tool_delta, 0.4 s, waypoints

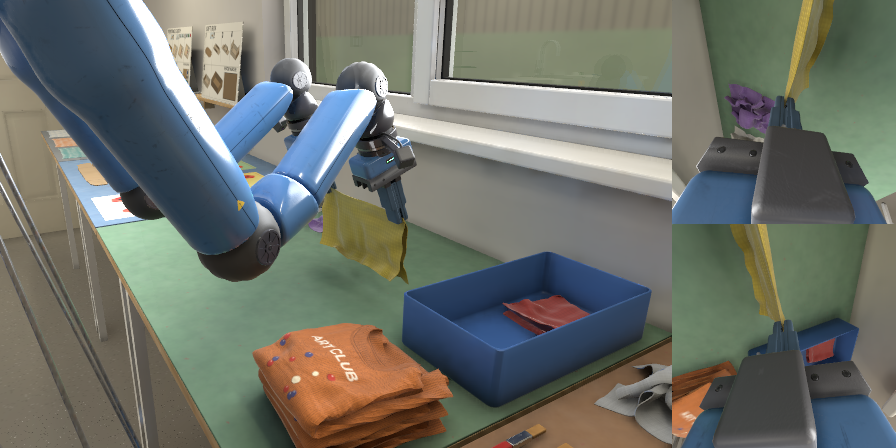R 103 269 861, 29 94 19, 79 -35 50, 2. L -17 268 1052, 29 94 18, -79 35 -50, 2. Base. Camera 1209, 0 32 95, 100 0 0

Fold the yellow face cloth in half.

R500449480492500500499 L499552481509500500499 B500500500
